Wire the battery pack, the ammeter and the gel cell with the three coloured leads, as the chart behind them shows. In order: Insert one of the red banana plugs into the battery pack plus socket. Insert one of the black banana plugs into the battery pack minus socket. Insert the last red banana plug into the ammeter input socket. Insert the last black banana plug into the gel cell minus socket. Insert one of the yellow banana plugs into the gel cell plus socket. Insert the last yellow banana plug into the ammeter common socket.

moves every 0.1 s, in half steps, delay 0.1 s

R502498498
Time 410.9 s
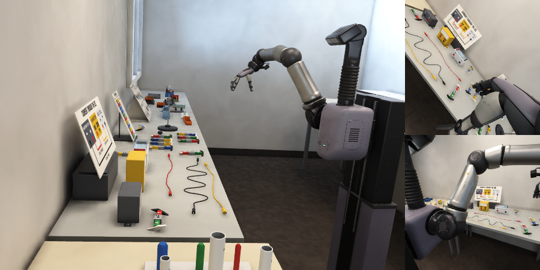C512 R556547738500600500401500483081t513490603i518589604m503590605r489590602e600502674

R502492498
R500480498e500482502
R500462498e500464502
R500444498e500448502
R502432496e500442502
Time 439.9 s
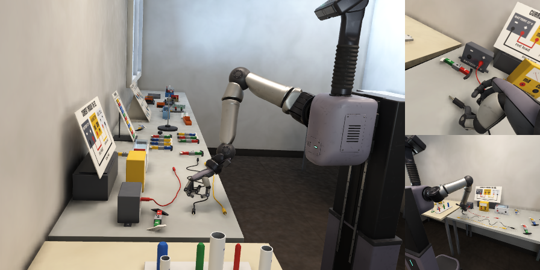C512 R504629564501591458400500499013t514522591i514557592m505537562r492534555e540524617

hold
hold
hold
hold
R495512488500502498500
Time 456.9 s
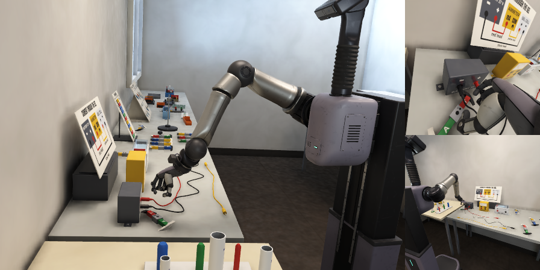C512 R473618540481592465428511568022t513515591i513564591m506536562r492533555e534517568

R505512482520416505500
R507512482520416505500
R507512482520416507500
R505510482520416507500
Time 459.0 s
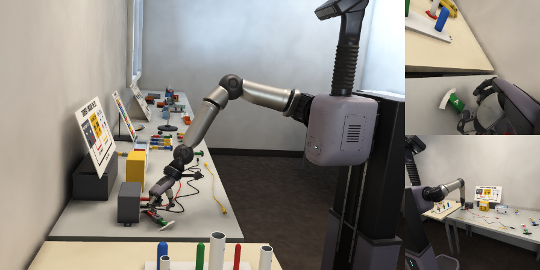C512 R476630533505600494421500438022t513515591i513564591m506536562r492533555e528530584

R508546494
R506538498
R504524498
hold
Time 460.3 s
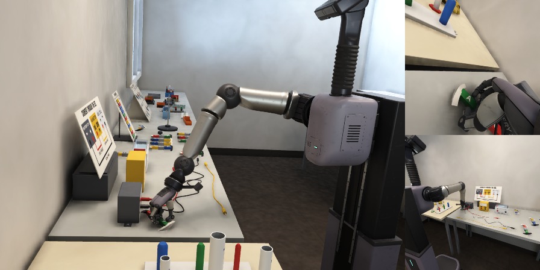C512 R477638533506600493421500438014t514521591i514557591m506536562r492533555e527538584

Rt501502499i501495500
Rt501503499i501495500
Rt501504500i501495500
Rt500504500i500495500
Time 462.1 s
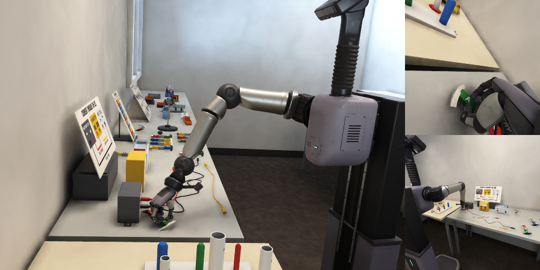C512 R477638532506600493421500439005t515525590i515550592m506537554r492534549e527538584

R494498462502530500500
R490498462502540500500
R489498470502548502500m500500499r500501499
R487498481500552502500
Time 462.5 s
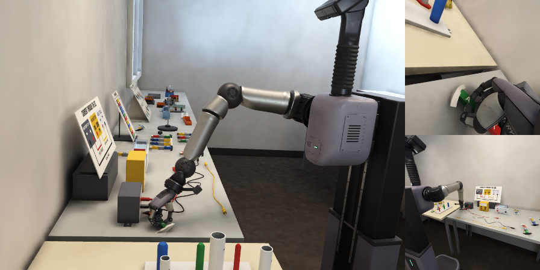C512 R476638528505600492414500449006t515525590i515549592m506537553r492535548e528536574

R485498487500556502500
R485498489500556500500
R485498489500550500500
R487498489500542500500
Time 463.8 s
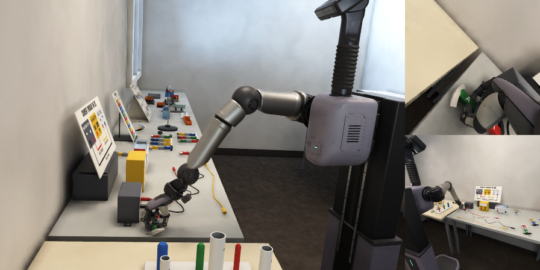C512 R472638524501600491400500496006t515525590i515550592m506537552r492536547e538536546

Rt500498500i500502500r500499500
Rt500496500i500504500
R502494500t500495500i500504500
R502480500t498489500i498512499m500499504r500499504
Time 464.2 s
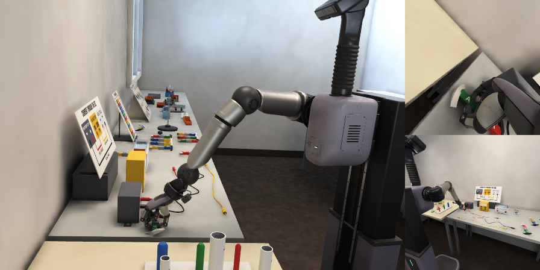C512 R472638524501600491400500496009t515523591i515552592m506537552r492535547e538536546

R504460500t499493500m500498506r500498505
R508440500t499496500m500498506r500498505
R514428499m500500505r500500505
R526430501i500501500m500501504
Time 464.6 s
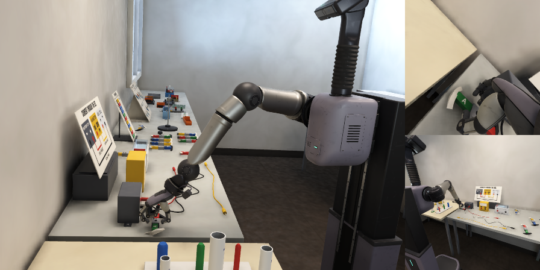C512 R472633524500600491400500496022t514515591i514563591m506535558r492533551e539531545

R534442502r500501503e517434511
R530462503m500501502e511452514
R520478501r500500501
hold
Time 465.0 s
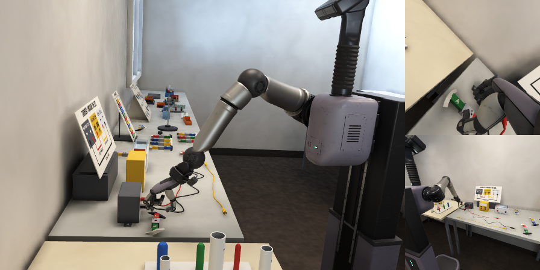C512 R476624524500600491400500496023t514515591i514564591m506536561r492534555e541521547

hold
hold
hold
R507496514496522504500t500505500i500495500e502494502
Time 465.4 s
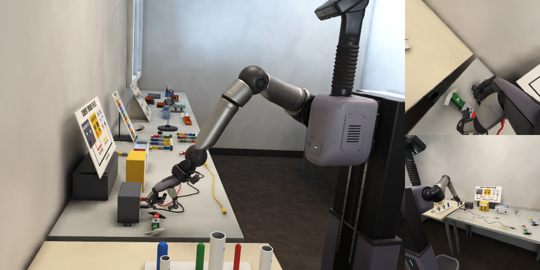C512 R477623524501600491400500496023t514515591i514564591m506537562r492534555e542520547

R511494528492542508500e500486510
R518490541488566511500e493482524
R524490551485578513500t500503500i500496500e484482543
R529490555485586515500e482486545
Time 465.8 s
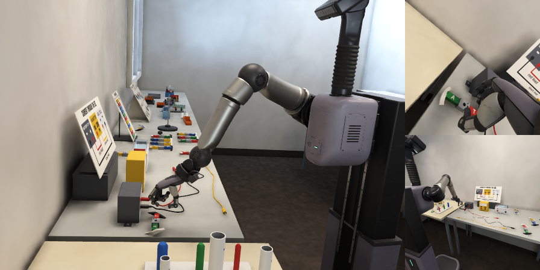C512 R478622528494599487402496519016t514519591i514559591m506537562r492534555e541518548

R531488557485590515500
R531488555485590515500t500499499i500498499
R531488555483590515500t501505498i501493498m500500498r500500498
R528488553483590515500t500499500i500499500m499500500r499500500
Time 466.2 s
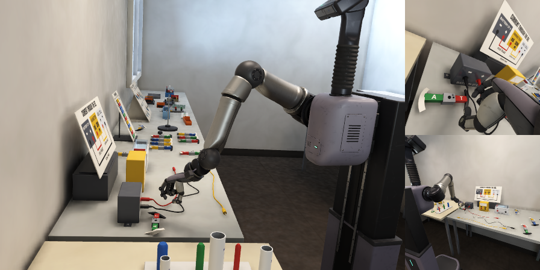C512 R482620537479596485423493563013t514521590i514556591m506537562r492534555e539516554

R528488553485590515500t501505499i501495499m500500499r500500499
R528488553487592515500t500499501i499504501m500500501r500500501
R528488551489592513500m500500501
R526488551490592510500i499504501
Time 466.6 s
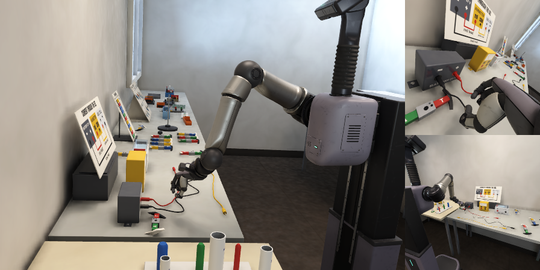C512 R486618546464593490463495593009t514524590i515554591m505537561r492534555e539516555

R526488551492592508500
R526488551496594506500
R524488549498594504500
R522488549500594502500e483526519
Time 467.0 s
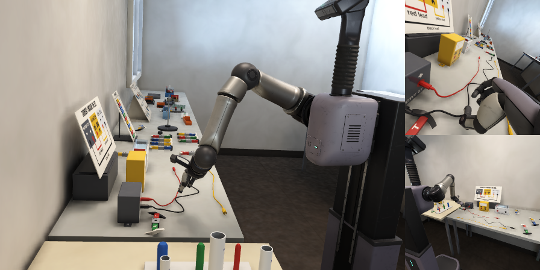C512 R489617554459591507514499599012t514522590i514557591m505537562r492534555e537518558

R522488549500592500500
R522488549500592500500
R522488549500594500500
R522488549500594502500
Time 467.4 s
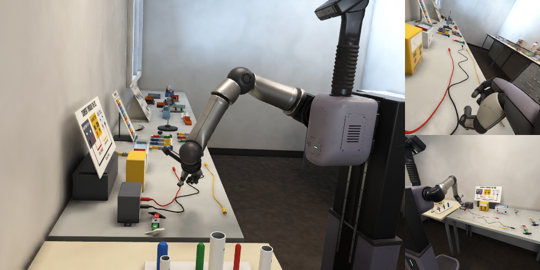C512 R493615563467591526560499580012t514522590i514557591m505537562r492534555e534522562

R520488549500592502500
R518488545500582502500
R516490539500570500500
R511492526500548500500
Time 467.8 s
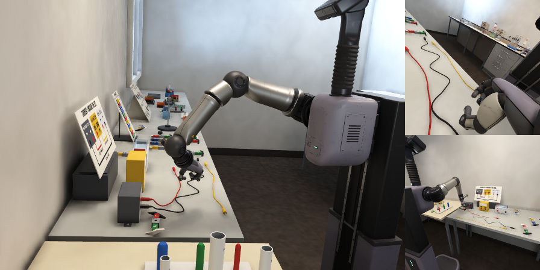C512 R496613571482591538591500542012t514522590i514557591m505537562r492534555e531526569

R507494514
hold
hold
hold
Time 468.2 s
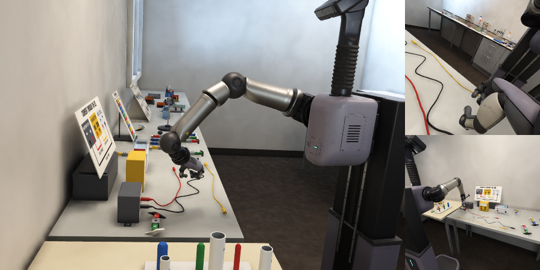C512 R497613574489591541596500527012t514522590i514557591m505537562r492534555e530527573

B500499500
B501494498
B503484496
B505472493
B506462490
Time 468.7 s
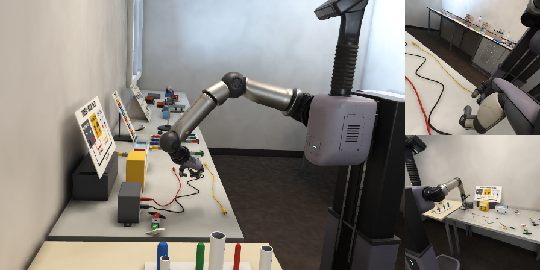C512 R497612576489590541596500526012t514522590i514557591m505537562r492534555e529527577

B507453487
B508445485
B509440484
B510437483
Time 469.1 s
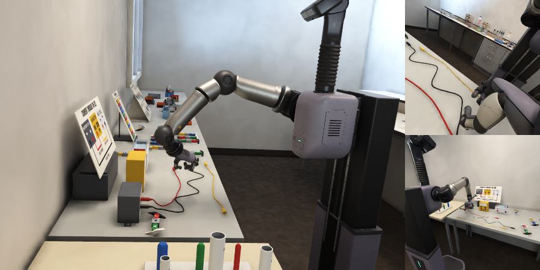C512 R490612600490591541597500523012t514522590i514557591m505537562r492534555e522527599

B510435483
B510435483
B509439484
B509444485
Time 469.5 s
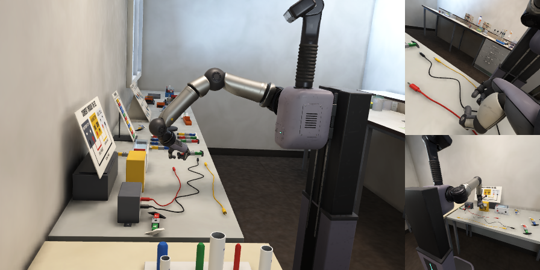C512 R482613633492591542598500518012t514522590i514557591m505537562r492534555e515527630

B508450486
B507459489
B505469492
B503479494
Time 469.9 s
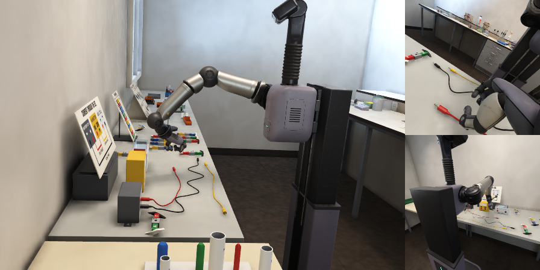C512 R478613660494591542599500514012t514522590i514557591m505537562r492534555e510527655

B501490497
hold
hold
hold
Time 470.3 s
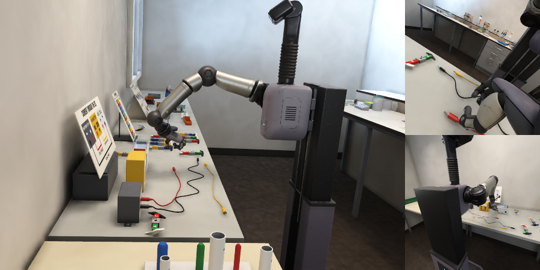C512 R477613667495591542599500513012t514522590i514557591m505537562r492534555e509527662

hold
hold
hold
hold
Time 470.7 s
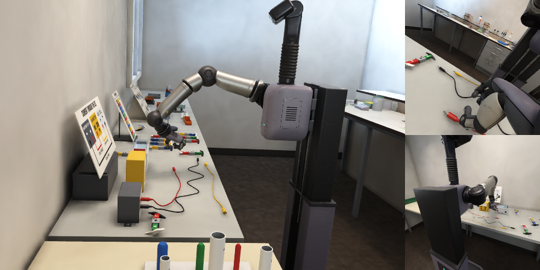C512 R477613667495591542599500513012t514522590i514557591m505537562r492534555e509527662

hold
E491512
E475534
E461552
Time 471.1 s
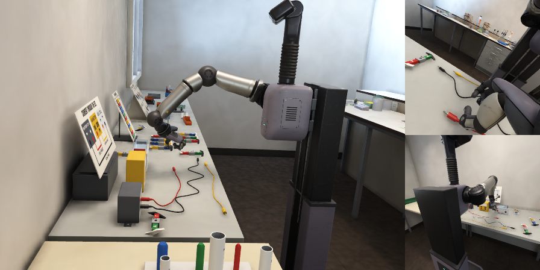C512 R477613667495591542599500513012t514522590i514557591m505537562r492534555e509527662

E460553
E472536
hold
hold
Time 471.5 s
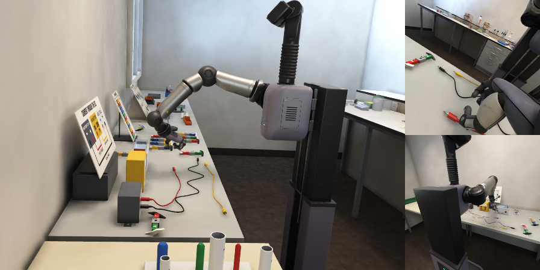C512 R477613667495591542599500513012t514522590i514557591m505537562r492534555e509527662

hold
hold
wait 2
R501522497500498500500
R500548494500494500500
